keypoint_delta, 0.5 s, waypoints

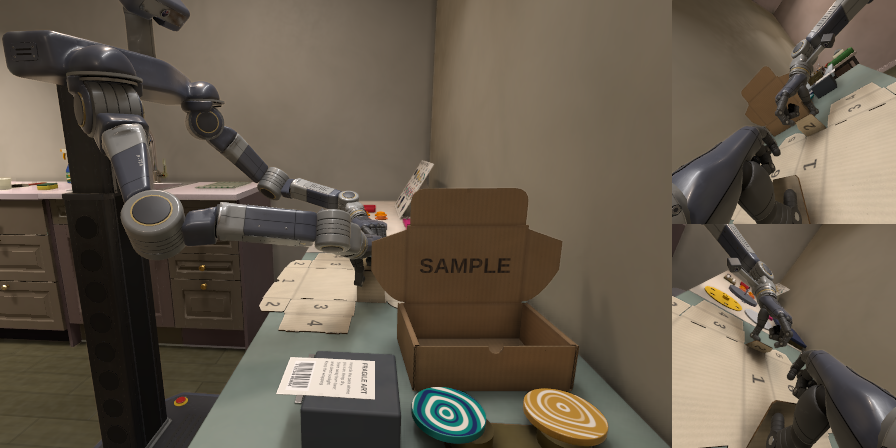R 77 298 839, 21 91 36, 46 -42 78, 32, tips 16 14 108, 16 78 108, 6 44 74, -10 40 66, -21 39 60. L 90 303 970, 17 85 -49, -28 52 81, 32, tips 16 -14 108, 16 -78 107, 6 -44 75, -10 -40 66, -21 -40 59. Base. Camera 357, 0 21 98, 100 1 0

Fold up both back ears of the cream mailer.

R499503500504497508500499500t500501499i500500500m500500500l500500499 L499503496503496492500499500t499498499i499500500m500500500r500500500l499501501 B500500500
